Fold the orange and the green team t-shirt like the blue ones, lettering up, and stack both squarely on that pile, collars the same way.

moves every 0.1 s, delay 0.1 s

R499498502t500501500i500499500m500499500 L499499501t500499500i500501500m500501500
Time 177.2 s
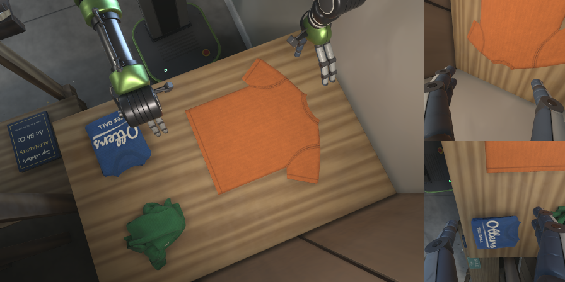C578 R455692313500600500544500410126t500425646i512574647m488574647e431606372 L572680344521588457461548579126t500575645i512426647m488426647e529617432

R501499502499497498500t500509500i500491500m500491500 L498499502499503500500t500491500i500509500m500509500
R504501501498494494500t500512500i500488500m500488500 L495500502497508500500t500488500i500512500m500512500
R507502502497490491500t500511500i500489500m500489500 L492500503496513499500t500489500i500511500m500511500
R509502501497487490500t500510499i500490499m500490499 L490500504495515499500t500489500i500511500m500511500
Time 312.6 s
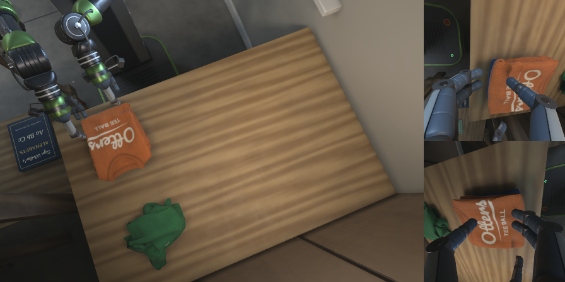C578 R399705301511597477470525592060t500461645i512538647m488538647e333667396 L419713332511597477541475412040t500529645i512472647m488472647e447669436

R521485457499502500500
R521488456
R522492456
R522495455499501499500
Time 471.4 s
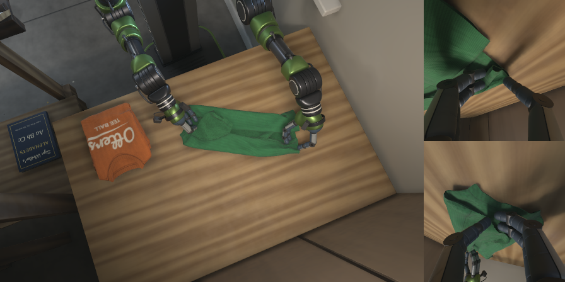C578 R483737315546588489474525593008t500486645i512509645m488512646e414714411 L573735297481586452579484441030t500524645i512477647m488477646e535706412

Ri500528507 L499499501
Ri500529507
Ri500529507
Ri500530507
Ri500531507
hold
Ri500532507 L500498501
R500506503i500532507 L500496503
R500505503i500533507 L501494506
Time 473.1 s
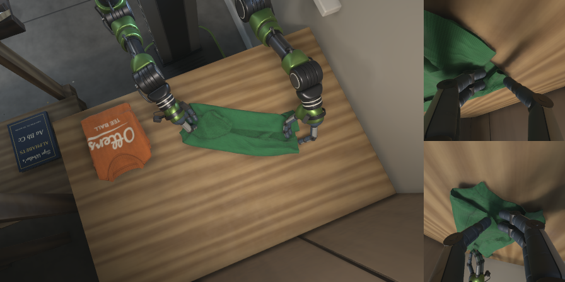C578 R483735315546588489474525593011t500486645i512517648m488512646e414714411 L574735302481586452579484441030t500524645i512477647m488477646e534708416

Ri500524504
L500502501
Ri500523504
Ri500522503
Ri500521503
hold
Ri500520504
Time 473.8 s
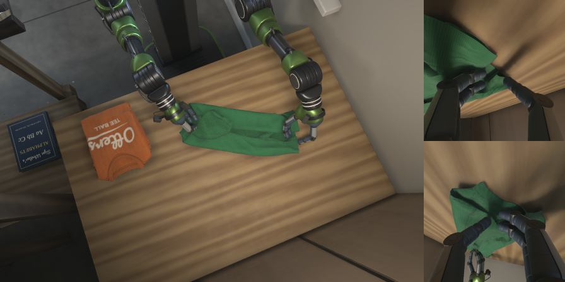C578 R483736315546588490474525593011t500486645i512516647m488512646e414714411 L574736303481586452579485441030t500524645i512478646m488477646e534708416

R499505502i500519504 Li500499500
Ri500518504
Li500498501
R499505504i500517504 L499501498
R498505507i500516504 L498502495
R498505510 L497502492
R498505511i500515504 L496502491
R499505511 L496502490
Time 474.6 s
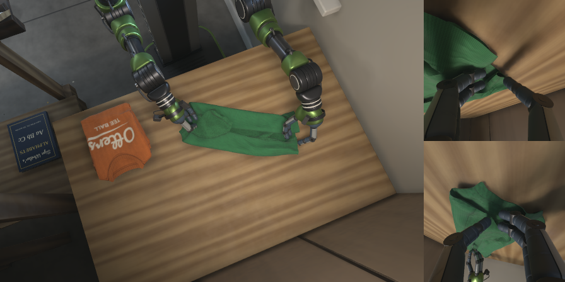C578 R483736316546588490474525593011t500486645i512516647m488512646e413714412 L574736301481586452579485441030t500524645i512478646m488477646e535707414

R499505512i500514504 L495502489
R500505512i500514504 L495502489i500497501
R500505513i500514504 L495502488
R500504513i500514504 L494502488
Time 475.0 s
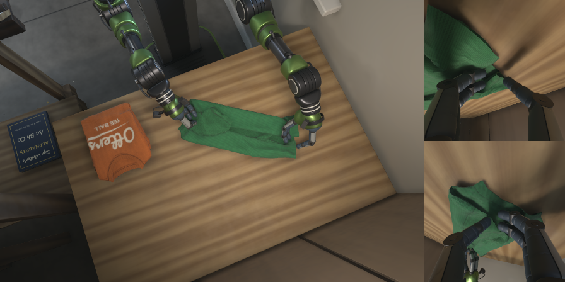C578 R483736319546588490474525593010t500486645i512514647m488512646e411713415 L573736298481586452579485441030t500524645i512478646m488477646e535706412

R500504513 L493502487
R501504513i500514504 L493502487
R502504514 L492502487i500497502
R502504514 L492502487i500496502
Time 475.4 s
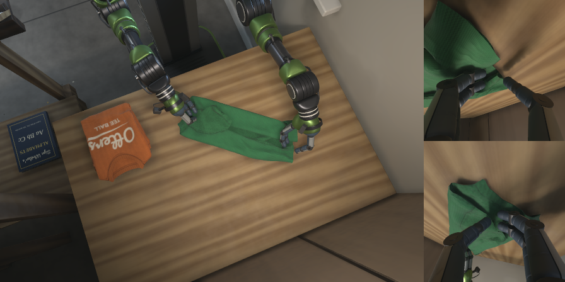C578 R483736323546588490474525593010t500486645i512514647m488512646e409713417 L571736293481586452579485441030t500524645i512478646m488477646e535705409

R502504514i500514504 L491502486
R503504514 L491502486
R503504514i500513504 L490502486
R503504514 L490502486
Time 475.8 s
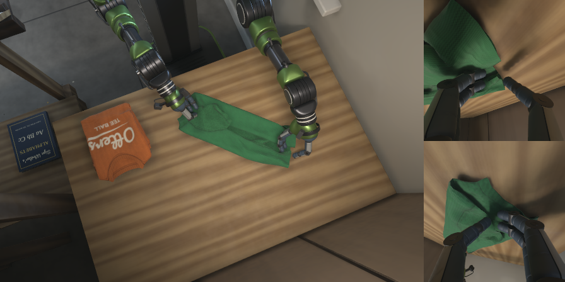C578 R483736327546588490474525593010t500486645i512514647m488512646e407712420 L568735289481586452579485441030t500524645i512477647m488477646e535703405

R504504514 L489503486
R504504515 L489503486
R505504515 L488502486
R505504515i500513504 L488502487i500496501
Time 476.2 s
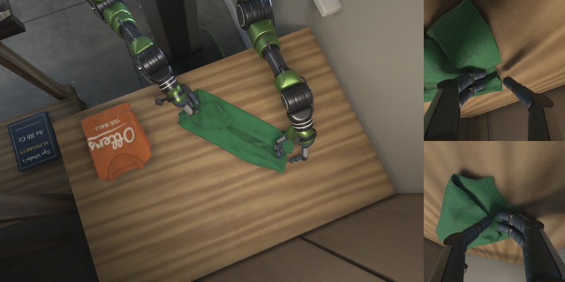C578 R484736331546588490474525593010t500486645i512513647m488512646e404711421 L565735284481586452579485441030t500524645i512477647m488477646e534701402

R506504514 L487502487
R506504514 L487503487
R506504513 L487502487
R507504513 L486502487
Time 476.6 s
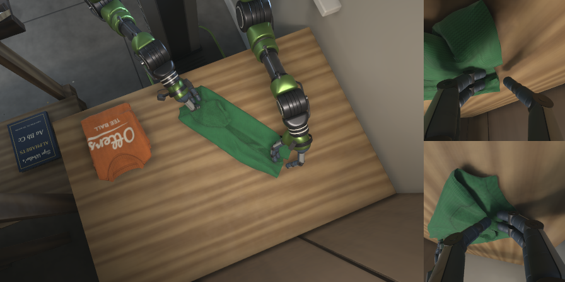C578 R486736335546588490474525593010t500486645i512513647m488512646e401710421 L562735280481586452579484441030t500524645i512477647m488477646e534699399

R507503513 L486502487
R508503512 L486502488i500495501
R508504512 L486502488
R508504512 L486502489
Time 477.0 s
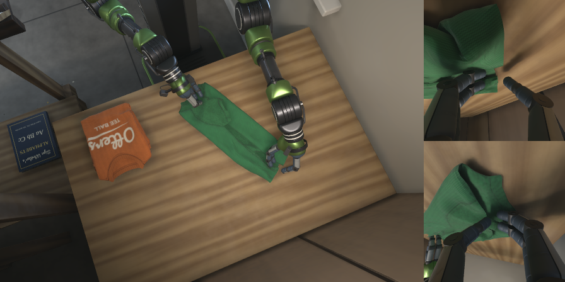C578 R488736339546588490474524593010t500486645i512513647m488512646e399710421 L558736276481586452579485441030t500524645i512477646m488477646e532698396

R508504512 L485502489i500495502
R508504511 L486502490
R508504511 L485502490
R508504510 L485503491
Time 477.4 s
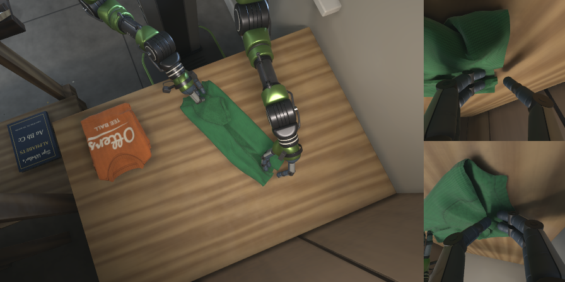C578 R490736342546588490474525593010t500486645i512513647m488512646e397710420 L553735272481586452579484441030t500524645i512477647m488477646e531696393

R509504510 L485503491i500496502
R509504509 L486503492
R509504509 L486502492
R509504508 L486503493
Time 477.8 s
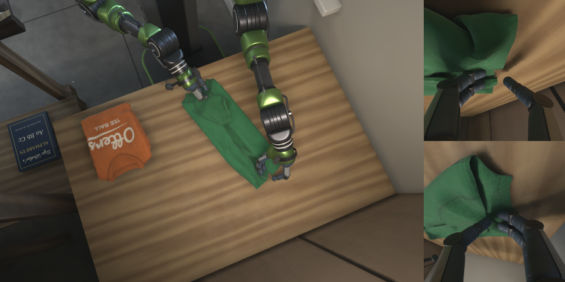C578 R493736345546588490474525593010t500486645i512513647m488512646e396710418 L549735269481586452579484441030t500524645i512478647m488477646e529694391

R508504508 L487503493
R508504507i500514503 L487503494
R508504507 L487502494
R509504506 L488503495i500494501
